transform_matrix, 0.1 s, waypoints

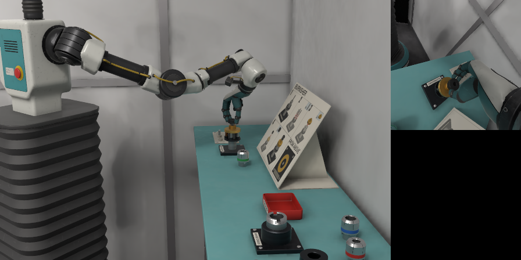R 547 -411 130, 1 1 -100, 27 96 1, 28, tips 14 25 124, 24 68 125, 6 68 125, -10 43 56, -22 42 51. Base. Camera -884 -1444 578, 73 63 -27, 65 -76 -2
matrix: -0.964 0.267 0.007 0.547 0.267 0.964 0.006 -0.411 -0.005 0.008 -1.000 0.130; gripper: 0.028; thumb: 0.014 0.025 0.124; index: 0.024 0.068 0.125; middle: 0.006 0.068 0.125; ring: -0.010 0.043 0.056; little: -0.022 0.042 0.051
base: 0.000 0.000 0.000

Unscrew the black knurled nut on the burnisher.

matrix: -0.850 0.527 0.006 0.547 0.527 0.850 0.001 -0.411 -0.005 0.004 -1.000 0.130; gripper: 0.036; thumb: 0.014 0.020 0.124; index: 0.024 0.073 0.125; middle: 0.006 0.073 0.125; ring: -0.011 0.042 0.056; little: -0.021 0.042 0.051
base: 0.000 0.000 0.001
